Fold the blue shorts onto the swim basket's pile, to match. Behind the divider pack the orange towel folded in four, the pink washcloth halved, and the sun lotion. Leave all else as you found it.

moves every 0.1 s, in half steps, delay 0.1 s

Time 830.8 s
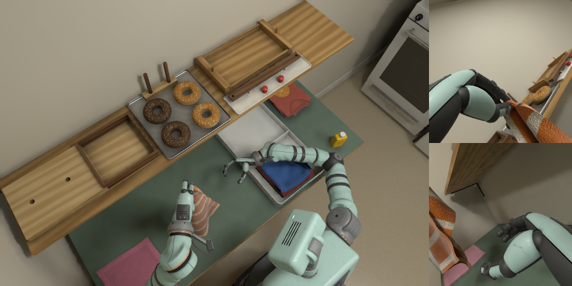C564 R518811364452524416412491547049t513508604i518570605m503571605e630826385 L482717321503567574498574433000t515463603i518451606m504454604e457770249

hold
hold
hold
hold
hold
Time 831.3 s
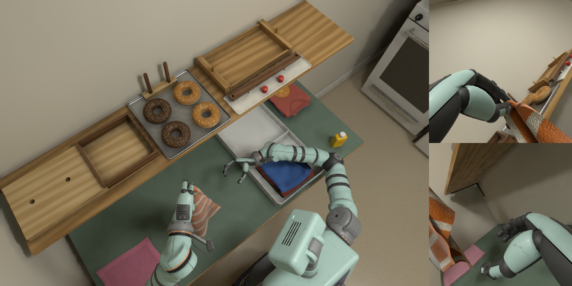C564 R518811364452524416412491547049t513508604i518570605m503571605e630826385 L482717321503567574498574433000t515463603i518451606m504454604e457770249

hold
hold
hold
hold
hold
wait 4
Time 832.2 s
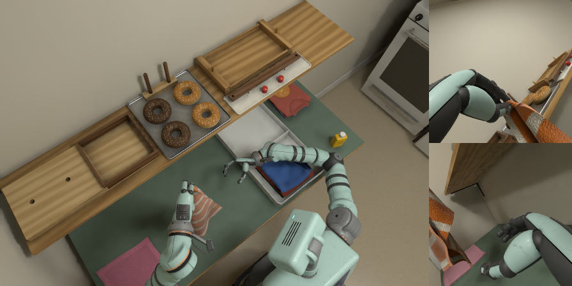C564 R518811364452524416412491547049t513508604i518570605m503571605e630826385 L482717321503567574498574433000t515463603i518451606m504454604e457770249

hold
hold
hold
hold
hold
